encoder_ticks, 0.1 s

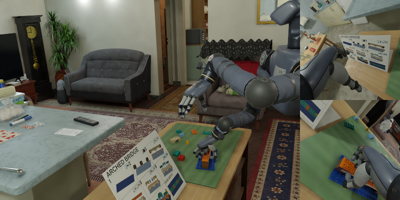R joints 12 15 -50 106 -13 -86 64, 454 -62 51, -3 1 -100, 97 -23 -3, 25, tips 16 19 106, 16 75 108, 7 43 70, -10 40 61, -21 39 55. L joints 95 41 -81 118 61 -105 95, 532 162 395, 0 0 -100, -91 -42 0, 96, tips 15 12 123, 21 -106 124, 4 -106 125, -13 -107 122, -28 -104 102. Torso joints 728. Base. Camera 628 1285 792, 7 -96 -29, -100 -5 -6
2184,2220,1482,3256,1896,1071,2775,25,16,19,106,16,75,108,7,43,70,-10,40,61,-21,39,55,3126,2514,1124,3394,2739,857,3134,96,15,12,123,21,-106,124,4,-106,125,-13,-107,122,-28,-104,102,728,0,0,2048

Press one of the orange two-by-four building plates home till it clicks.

2184,2220,1482,3257,1895,1071,2775,25,16,19,106,16,75,108,7,44,74,-10,40,63,-21,39,57,3126,2514,1124,3394,2739,857,3134,96,15,12,123,21,-106,124,4,-106,125,-13,-107,122,-28,-104,102,728,0,0,2048
